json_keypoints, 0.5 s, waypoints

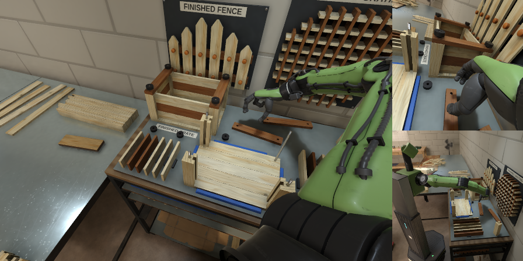R 442 -558 970, 5 30 -95, 98 17 10, 55, tips 15 12 124, 24 81 125, 7 82 125, -10 40 66. Base. Head -35 47. Camera 116 -46 1476, 56 -39 -73, -58 -82 0
{"arm": {"points": [436.7, -593.7, 1084.7, 405.8, -564.3, 966.5, 478.9, -551.9, 974.0], "thumb": [14.7, 12.0, 124.0], "index": [23.5, 81.5, 125.3], "middle": [6.7, 81.6, 125.1], "ring": [-9.9, 40.0, 65.9]}, "base": [0.0, 0.0, 0.000], "head": [-0.613, 0.819]}

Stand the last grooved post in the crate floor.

{"arm": {"points": [434.9, -594.8, 1085.1, 404.2, -565.4, 966.8, 477.4, -553.0, 974.5], "thumb": [14.8, 11.8, 124.0], "index": [23.5, 81.2, 125.3], "middle": [6.7, 81.7, 125.1]}, "base": [0.0, 0.0, -0.204]}
